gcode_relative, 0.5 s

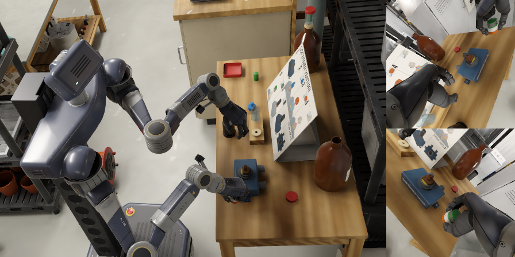R 525 -93 95, 0 0 -100, 91 41 1, 27, tips 15 24 124, 24 66 125, 6 67 125, -10 43 56, -22 42 51. L 511 175 139, 0 0 -100, -88 48 0, 27, tips 15 -26 125, 24 -68 125, 6 -68 125, -10 -40 66, -22 -39 60. Base. Camera 666 -978 1462, -18 65 -74, 98 13 -13

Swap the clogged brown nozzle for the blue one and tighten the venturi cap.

T1 G91 G1 X-15.9 Y-68.7 Z-50.1 A-0.2 B0.1 C-3.9 S12.0
T1 M100 (thumb) 1.0 0.9 0.0
T2 G91 G1 X31.1 Y-93.7 Z-1.6 A0.0 B0.0 C0.0 S26.9
